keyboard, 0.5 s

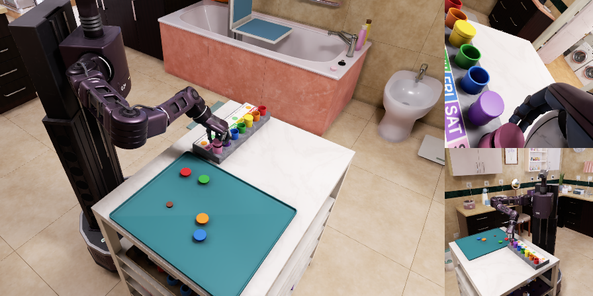R -1 739 854, 2 100 -2, 100 -2 -5, 31, tips 13 12 105, 20 56 105, 5 55 105, -9 35 47, -18 35 43. Base. Camera 823, 1 67 74, 100 -1 0

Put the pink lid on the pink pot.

> f8 s2 x15
